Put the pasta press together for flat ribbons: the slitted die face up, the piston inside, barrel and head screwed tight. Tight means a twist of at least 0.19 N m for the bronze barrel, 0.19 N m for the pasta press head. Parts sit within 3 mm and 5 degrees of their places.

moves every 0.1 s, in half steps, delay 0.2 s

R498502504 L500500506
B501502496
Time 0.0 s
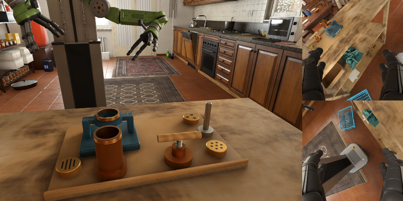C523 R390526457544588515464533413126t518426647i518574647m482574647r482426647e342496523 L485541483465554423430540559126t518574647i518426647m482426647r482574647e430493532

R500504504 B502508487
B504516474
B507525462
B509532451
L508502506 B511537441
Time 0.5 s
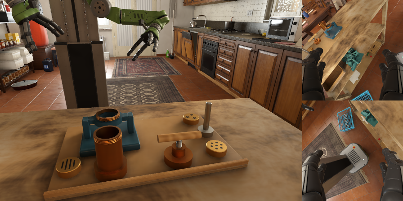C523 R389526457546588512458533416126t518426647i518574647m482574647r482426647e348496526 L486541477460554426435540564126t518574647i518426647m482426647r482574647e436494529

B513541433
B514545428
B514546426
B515546425
B515545427
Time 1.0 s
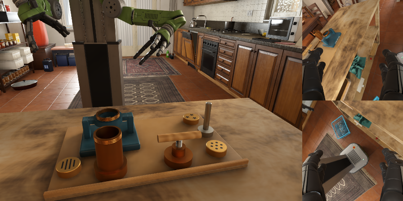C523 R394526457547588501440533427126t518426647i518574647m482574647r482426647e365496533 L492541454444554437451540577126t518574647i518426647m482426647r482574647e452494518

B513544431
B511540437
B510534445
L480498496 B509527455
L484500502 B507520466
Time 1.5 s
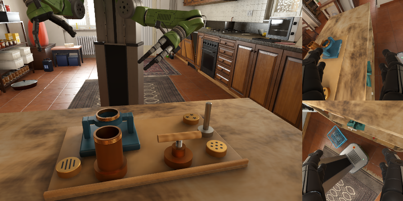C523 R399526457545589489423532445126t518426647i518574647m482574647r482426647e389496535 L494541429429553454472539588126t518574647i518426647m482426647r482574647e469494501

B504513479
B501505492
hold
hold
hold
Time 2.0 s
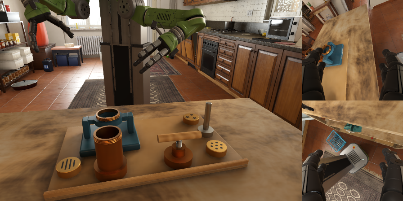C523 R398526455544588485418533453126t518426647i518574647m482574647r482426647e399496535 L489541419425553460481539590126t518574647i518426647m482426647r482574647e473493492

hold
hold
hold
hold
hold
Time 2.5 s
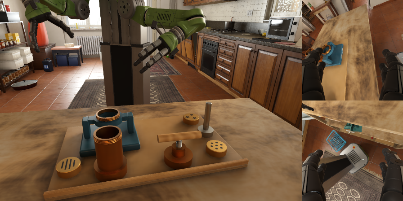C523 R398526455544588485418533453126t518426647i518574647m482574647r482426647e399496534 L489541419425553460481539590126t518574647i518426647m482426647r482574647e474494492

hold
R498502504 L498500504
R498510502e486514482 L498508502e520518488
R498526502e488530482 L498524502e518532488
R498540504e488542484 L500540504e518546488
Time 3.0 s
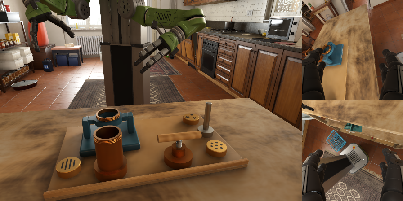C523 R398527455544588485418533453126t518426647i518574647m482574647r482426647e399497534 L489542419425553460481540590126t518574647i518426647m482426647r482574647e474494492

R498550504e488550486 L500550506e518554488
R498554506e488554486 L500552506e518556488
R498550506e488552484 L498548504e518554490
R496546504e488548484 L498544504e518552490
R496542504e488544482 L498540504e516550490
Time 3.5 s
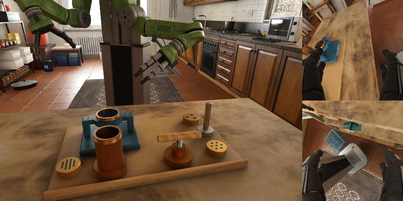C523 R398539455544588485418533453126t518426647i518574647m482574647r482426647e399506535 L489554419425553460480539590126t518574647i518426647m482426647r482574647e474504492

R498532504e488540482 L500530504e516546490
R498516504e488524482 Le516530490
hold
L498500506
hold
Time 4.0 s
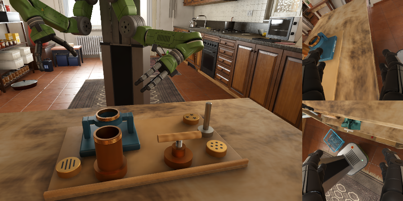C523 R398546455544588485418533453126t518426647i518574647m482574647r482426647e399516534 L489561419425553460480540590126t518574647i518426647m482426647r482574647e474514492

hold
B500500499
R498502504 B504497490
B509491475
B513486463
B513486463
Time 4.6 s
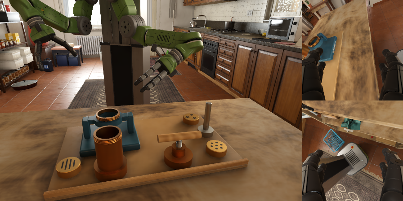C523 R396546456544589484417533454126t518426647i518574647m482574647r482426647e397516535 L487561418424553462482540590126t518574647i518426647m482426647r482574647e471514490

B509491475
hold
hold
hold
hold
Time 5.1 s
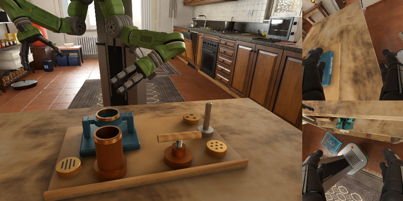C523 R381547458543588480414534462126t518426647i518574647m482574647r482426647e393516537 L468561411422554469491539591126t518574647i518426647m482426647r482574647e463514486

hold
hold
hold
hold
hold
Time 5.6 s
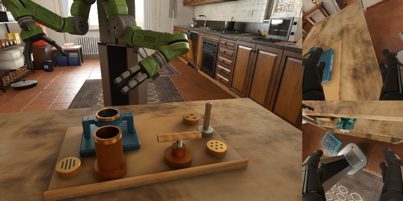C523 R384546458542588480414533462126t518426647i518574647m482574647r482426647e393516536 L471561412421553469490539591126t518574647i518426647m482426647r482574647e463514486

hold
R508500504500496500500 L516488484t500495500i500505500m500505500r500495500
R512502504500494500500 L528478460502498500500t500489500i500511500m500511500r500489500
R518502504500492500500 L537470438502496498500t500488500i500512500m500512500r500488500
R522502504500490500500 L543466422502494498500t500490500i500511500m500511500r500489500
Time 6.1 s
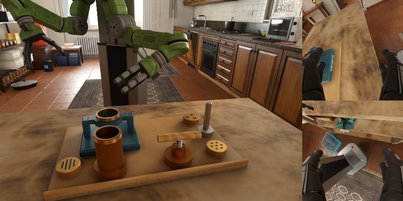C523 R385546458543588481414533461126t518426647i518574647m482574647r482426647e393516537 L472560410421553469490540591126t518573647i518427647m482427647r482573647e465514485

R526502506500488500500 L539468414506490498500t500493500i500511500m500511500r500489500
R530502506500486500500 L531472408510482496500t500495500i500511500m500511500r500489500
R532502506500484500500 L519476406514472494500t500495500i500511500m500511500r500489500
R532502508500484500500 L509480404518464494500t500494500i500511500m500511500r500489500
R532502508500486500500 L497486402518460494500t500493500i500511500m500511500r500489500
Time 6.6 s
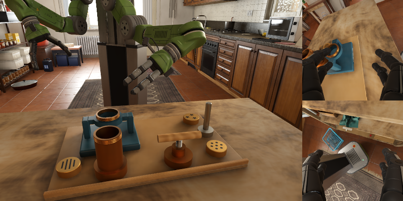C523 R392546458544589485418533452126t518426647i518574647m482574647r482426647e392515538 L482552388425557466484534593096t518557647i518446647m482446647r482554647e478514471

R530502506498486498500 L489490400516460494500t500492500i500504500m500504500r500496500
R528502504498486498500 L483492402516460496500t500491500i500505500m500505500r500495500
R526502504500488498500 L477490402516456496500t500491500
R522502506500490498500 L469494408516450496500t500499500i500508499m500508499r500492499
R518502506500492498500 L463494412514446498500t500486498i500526495m500526495r500474495
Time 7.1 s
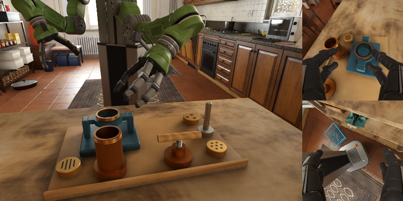C523 R401546459545589491426532441126t518426647i518574647m482574647r482426647e390515539 L482549359441566454454519587073t518547647i518457647m482457647r482543647e482513459

R514502506500494500500 L455494414512444500500t500499500i500502500m500502500r500498500
R510502506500496500500 L449496417510442500500t500499500i500493501m500493501r500507501
R504502504 L445498429508442500500i500486502m500486502r500514502
L441502441504442502500
L438504457502442504500
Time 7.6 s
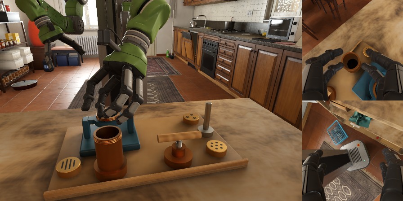C523 R406546460546589495430533436126t518426647i518574647m482574647r482426647e388515538 L473547333467574442418509557056t518539647i518467646m482467646r482533646e478509448

L436504473500444504500
L432508491496444504500
L432516509494444504500e454506480
L450526535492450504500e464516498
L469530556492458504500e478520516
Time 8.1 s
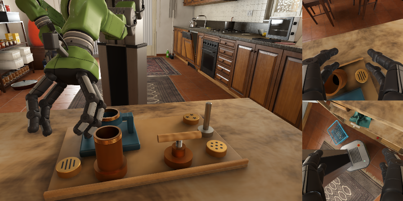C523 R406546460546588495430533436126t518426647i518574647m482574647r482426647e388515538 L457548321498575434400504508064t518540647i518460647m482460647r482540647e468507442

L487536562494472504500e492520524
L499540552496486502500e500518518
L504542532e502516502
L502538514500498500500
L500524506
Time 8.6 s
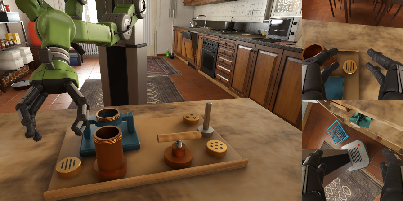C523 R406546460546588495430533436126t518426647i518574647m482574647r482426647e388515538 L450557332517572433403500475064t518540647i518460647m482460647r482540647e463512451

L498508502
hold
hold
hold
L500500506
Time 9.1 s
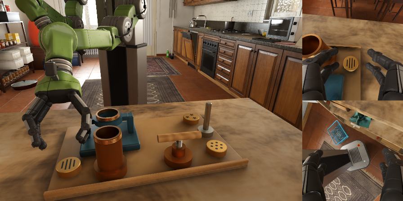C523 R406546459546588495430533436126t518426647i518574647m482574647r482426647e388516538 L450562333518572433403500474064t518540647i518460647m482460647r482540647e463514451

R498504506
R498504508
R498504508
hold
R498504504500498500500
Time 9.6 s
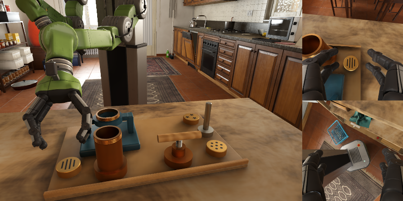C523 R406546460546588495430533436126t518426647i518574647m482574647r482426647e388516539 L450562334518572433403500474064t518540647i518460647m482460647r482540647e464514452

hold
L502506502t500497500i500503500m500503500r500497500
L506524498t500495499i500508499m500508499r500492499
L508538496t500499500i500501500m500501500r500499500
L508540496t500499500i500501500m500501500r500499500
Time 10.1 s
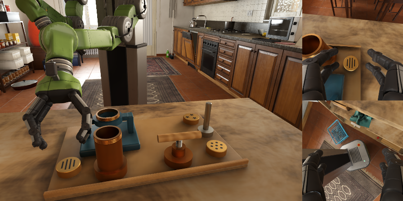C523 R406546460546588496431533436126t518426647i518574647m482574647r482426647e388516538 L450563333518572433403500474063t518540647i518460647m482460647r482540647e464514451

L506538496i500498500m500498500r500502500
L502534496
L500526498
L500514500
hold
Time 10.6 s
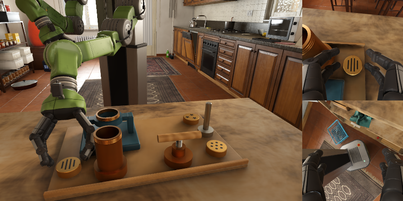C523 R406546460546588495431533436126t518426647i518574647m482574647r482426647e388516538 L452573331518572433403500474058t518537647i518463646m482463646r482537646e463516449

hold
hold
hold
L500498506
L498498508
hold
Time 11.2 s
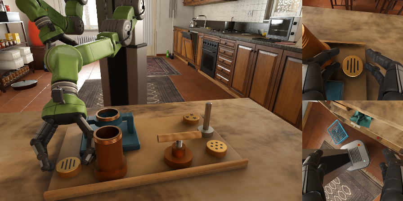C523 R406546460546588496431533436126t518426647i518574647m482574647r482426647e388516538 L452575330518572433403500474058t518537647i518463646m482463646r482537646e463517448

hold
Lm500501500r500499500
Lm500512501r500488501
Lm500518497r500482497
Lm500519496r500481496
Lm500519495r500481495
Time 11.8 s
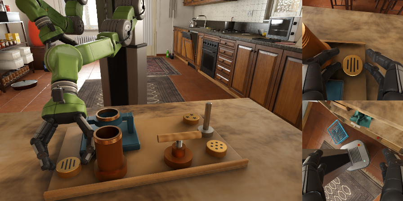C523 R406546460546588496431533436126t518426647i518574647m482574647r482426647e388516538 L452575331518572433403500474058t518537647i518463646m482470647r482531647e463517449

Lm500519495r500481495
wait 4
L500482506500504496500
L500464506504510488500
L498452504510528468500
L496450504519548448500
R498502506 L496454504525560434500
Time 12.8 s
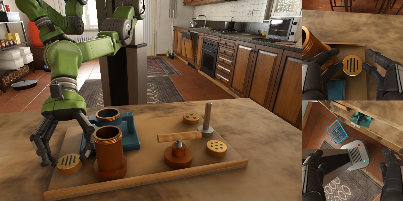C523 R406546460546588496431533436126t518426647i518574647m482574647r482426647e388516538 L452571331518572433403505478058t518537647i518463646m482471646r482530646e463516449

L498458504527566428500
L500462504529568428500
L500460504533570430500
L498462506535570430500
L498462506535570432500
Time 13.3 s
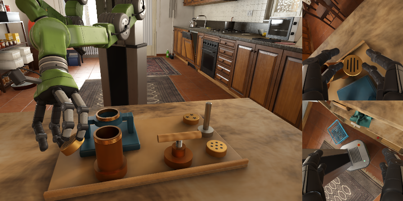C523 R406546460546588496431533436126t518426647i518574647m482574647r482426647e388516539 L452559331527574438432560542058t518537647i518463646m482471646r482530646e461510445

L502464508537570432500
L506468510541570432500
L506472510541568434500
L508476514543568438500
L512478516545570438500
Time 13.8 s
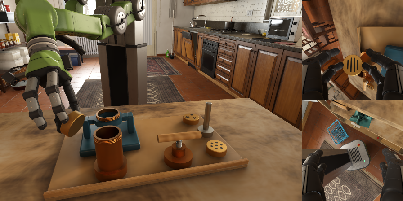C523 R406546460546588496431533436126t518426647i518574647m482574647r482426647e388516539 L453550332534575443509557581058t518537647i518463646m482471646r482530647e459505442

L514480518547572438500
L516484520547570440500
L518490522549570443500
L520492524551570445500
L524496526553570445500
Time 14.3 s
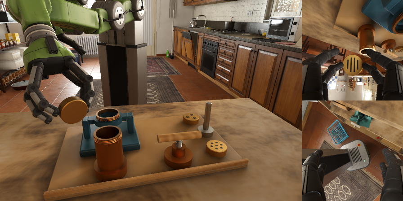C523 R406546460546588496431533436126t518426647i518574647m482574647r482426647e388516539 L457545335542576450578497562058t518537647i518463646m482471646r482530646e458502441

L526500530555570447500
L526500530557570447500
L528502530557570449500
L528504530559570451500
L526504528559568453500
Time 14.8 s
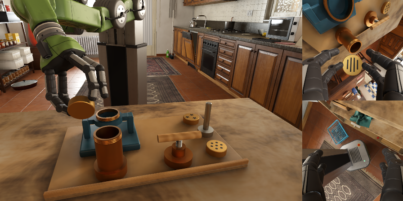C523 R406546460546588496431533436126t518426647i518574647m482574647r482426647e388516539 L463544341550576458579440486058t518537647i518463646m482471646r482530646e459501443

L524506528560568455500
L524508528562568457500
L524510526564568457500
L522510524564566461500
L520510524560562465500
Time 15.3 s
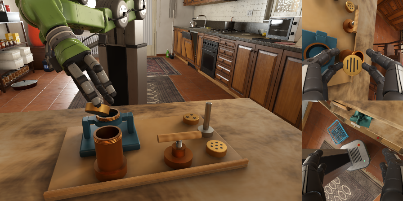C523 R406546460546588496431533436126t518426647i518574647m482574647r482426647e388516539 L471546348558574465517447417058t518537647i518463646m482471647r482530647e461501445

L516510522548550473500
L512508518536534480500
L506502510518518490500
L500500506506506496500
L498498506
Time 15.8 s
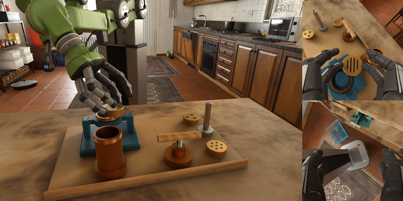C523 R406546460546588496431533436126t518426647i518574647m482574647r482426647e388516539 L476549353563572472462497408058t518537647i518463646m482471647r482530647e462501447

hold
L496500510
L486504526
L474510542
L472512546
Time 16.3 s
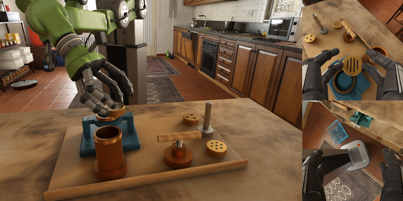C523 R406546460546588496431533436126t518426647i518574647m482574647r482426647e388516539 L476549353564572472459501409058t518537647i518463646m482471647r482530647e462501447

L476514540
L484514526
L492516514
L498516506
L500514504
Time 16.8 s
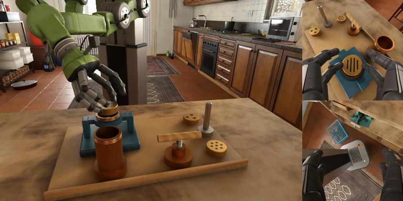C523 R406546460546588495431533436126t518426647i518574647m482574647r482426647e388516539 L470553362564572472459500409058t518537647i518463646m482471647r482530647e461502453

L500508504
hold
hold
hold
L500504506500504500500m500514497r500486497
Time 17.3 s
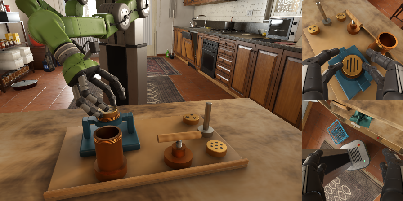C523 R406546460546588495431533436126t518426647i518574647m482574647r482426647e388516539 L470555362564572472459500409058t518537647i518463646m482471647r482530646e461503453

Lm500505499r500495499
Lt500501500m500499500r500501500
L498502506500496502500t500502500i500498500r500501500
L500488502494488506500t500501500i500499500m500498500
L502474496486480514500t500499500i500501500
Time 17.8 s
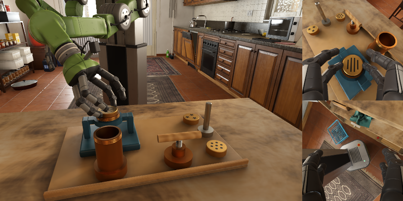C523 R406546460546588495431533436126t518426647i518574647m482574647r482426647e388516538 L470555362563572471458500409058t518537647i518463646m482471646r482531647e462503453

L502470486476464526500
L504476480468446536500m500496500r500503500
L506482476464436540500m500495500r500505500
L506486474466432540500m500495500
L504490476468430540500
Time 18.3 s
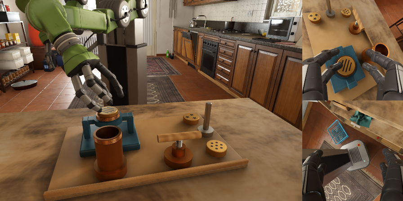C523 R406546460546588495431533436126t518426647i518574647m482574647r482426647e388516539 L471550357555580476494475403058t518537647i518463646m482467646r482533647e462499447

L504492480470428540500
L506494480472426538500
L506494480476424536500
L504498478480422534500
L504500476482422532500
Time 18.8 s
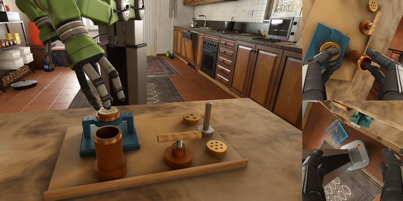C523 R406546460546588495431533436126t518426647i518574647m482574647r482426647e388516539 L472548351540590483559461429058t518537647i518463646m482464646r482536647e464494440

L506502474486420532500
L506504474490420530500
L506504474492418528500
L506506474494418526500
L506508474498420524500
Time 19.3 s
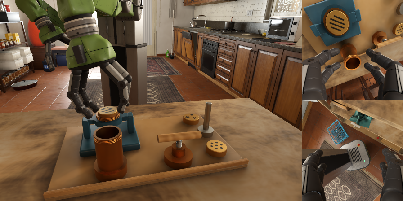C523 R406546460546588495431533436126t518426647i518574647m482574647r482426647e388516539 L473548342521598492598479497057t518537647i518463646m482464646r482536647e467486428

L506508476502426522500
L504506482502440518500
L504504490502456512500
L500500500500476506500
L500498508
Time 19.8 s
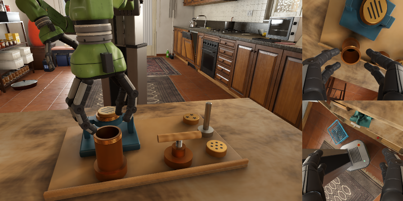C523 R406546460546588495431533436126t518426647i518574647m482574647r482426647e388516539 L475551334502600500578498563057t518537647i518463646m482464646r482536647e472479415

hold
hold
Re492502474 L498516508t500499500i500501500m500501500r500499500e502520472
L498534508
L498540508
